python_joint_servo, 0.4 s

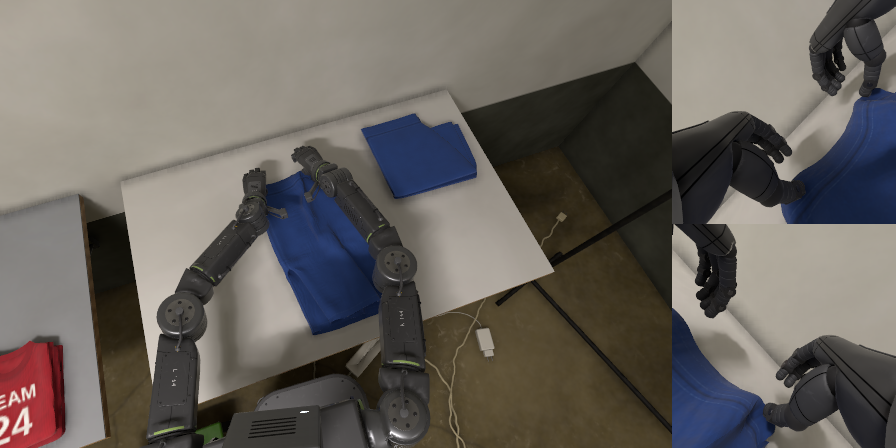R joints 79 23 -85 40 97 -19 -15, 795 -175 41, 42 17 -89, 83 33 45, 27, tips 13 20 104, 18 60 105, 4 60 105, -10 60 102, -23 62 91. L joints 84 -2 -102 43 32 -36 74, 759 -52 41, 44 -8 -90, -88 16 -45, 29, tips 12 -18 105, 17 -60 105, 4 -60 105, -10 -60 102, -23 -62 92. Torso joints 596. Base. Camera 145 -97 1080, 38 -11 -92, -27 -96 1
right.servo_j([1.372, 0.403, -1.485, 0.699, 1.688, -0.329, -0.268])
right.gripper.move(0.027)
right.move_thumb(0.013, 0.020, 0.104)
right.move_index(0.018, 0.060, 0.105)
right.move_middle(0.004, 0.060, 0.105)
right.move_ring(-0.010, 0.060, 0.102)
right.move_little(-0.023, 0.062, 0.091)
left.servo_j([1.463, -0.033, -1.772, 0.753, 0.563, -0.628, 1.288])
left.gripper.move(0.029)
left.move_thumb(0.012, -0.018, 0.105)
left.move_index(0.017, -0.060, 0.105)
left.move_middle(0.004, -0.060, 0.105)
left.move_ring(-0.010, -0.060, 0.102)
left.move_little(-0.023, -0.062, 0.092)
torso.move(0.596)
base.move(0.000, 0.000, 0.000)

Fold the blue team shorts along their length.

right.servo_j([1.437, 0.446, -1.528, 0.782, 1.622, -0.355, -0.146])
right.gripper.move(0.028)
right.move_thumb(0.013, 0.019, 0.104)
left.servo_j([1.501, 0.005, -1.708, 0.837, 0.574, -0.696, 1.237])
left.move_thumb(0.012, -0.019, 0.105)
left.move_ring(-0.010, -0.061, 0.102)
